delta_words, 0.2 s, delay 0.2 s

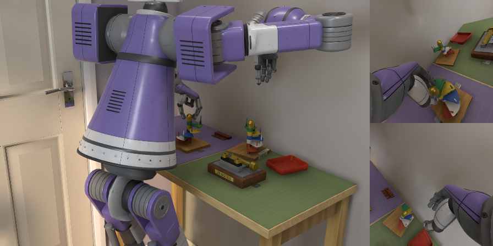R 275 313 1432, 0 100 0, 55 0 83, 35, tips 15 22 124, 24 72 125, 7 72 125, -10 40 66. L 20 492 1568, -1 100 0, -98 -1 -22, 25, tips 16 -27 124, 25 -67 126, 6 -67 125, -10 -43 56. Base. Camera 1420, 0 32 95, 100 -1 0

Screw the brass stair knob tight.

R close 1t500500500i500500500m500501500r500500500 L right 1 ccw 37 open 2t500501500i499499499m500500500r500502509 B500500500
